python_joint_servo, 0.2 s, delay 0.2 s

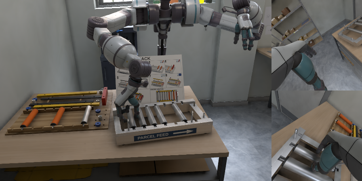R joints 107 35 -108 73 74 -85 127, 841 -292 921, -1 22 -98, 10 -97 -22, 21, tips 22 29 153, 22 88 155, 9 54 91. L joints 37 69 5 135 66 -94 40, 524 378 1180, 0 0 -100, -100 0 0, 119, tips 21 14 152, 30 -130 154, 6 -130 154. Torso joints 512. Base. Camera 1812 -271 1512, -91 1 -42, 4 100 -5
right.servo_j([1.870, 0.609, -1.891, 1.278, 1.285, -1.482, 2.209])
right.gripper.move(0.021)
right.move_thumb(0.022, 0.029, 0.153)
right.move_index(0.022, 0.088, 0.155)
right.move_middle(0.009, 0.054, 0.091)
left.servo_j([0.641, 1.205, 0.087, 2.364, 1.146, -1.642, 0.702])
left.gripper.move(0.119)
left.move_thumb(0.021, 0.014, 0.152)
left.move_index(0.030, -0.130, 0.154)
left.move_middle(0.006, -0.130, 0.154)
torso.move(0.512)
base.move(0.000, 0.000, 0.000)

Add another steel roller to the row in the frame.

right.servo_j([1.935, 0.627, -1.891, 1.320, 1.316, -1.529, 2.203])
right.gripper.move(0.026)
right.move_thumb(0.021, 0.025, 0.153)
right.move_index(0.022, 0.087, 0.154)
right.move_middle(0.009, 0.054, 0.093)
left.servo_j([0.641, 1.206, 0.090, 2.365, 1.148, -1.642, 0.702])
